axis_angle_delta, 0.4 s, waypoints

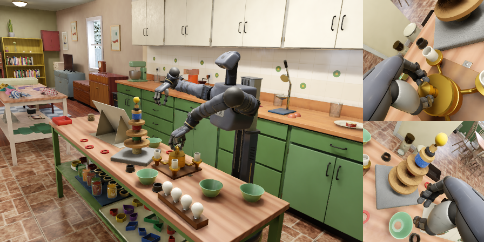R 429 -210 321, 0 0 -100, 98 21 0, 25, tips 15 27 125, 24 66 125, 6 67 125, -10 41 66, -22 39 59. L 451 110 127, 0 0 -100, -98 22 0, 23, tips 15 -27 124, 23 -66 125, 6 -65 125, -10 -41 58, -21 -40 52. Base. Camera 1037 1418 663, -41 -88 -26, -91 41 3

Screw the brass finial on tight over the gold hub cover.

right position: 0.0 0.0 0.0; gripper: 2.4; thumb: 0.0 0.0 0.0; index: 0.0 0.0 0.0; middle: 0.0 0.0 0.0; ring: 0.0 0.0 0.0; little: 0.0 0.0 0.0
left position: 0.0 0.1 0.0; rotation: 0.00 0.01 -1.00 37.4; gripper: 0.9; thumb: -0.1 -1.3 -0.3; index: -0.1 0.5 -0.1; middle: 0.0 0.6 -0.2; ring: 0.0 -0.1 -0.1; little: 0.0 -0.1 -0.1
base: 0.0 0.0 0.0
